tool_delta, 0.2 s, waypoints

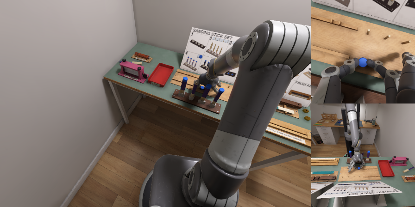R 332 689 629, 8 93 37, 98 1 -22, 19, tips 0 -23 175, 30 112 167, 0 20 177, -30 112 167. Base. Camera 714, 0 82 58, 100 0 0

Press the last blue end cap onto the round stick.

R508498476501500498485t500523491i500492505m500466484r500492505 B500500500
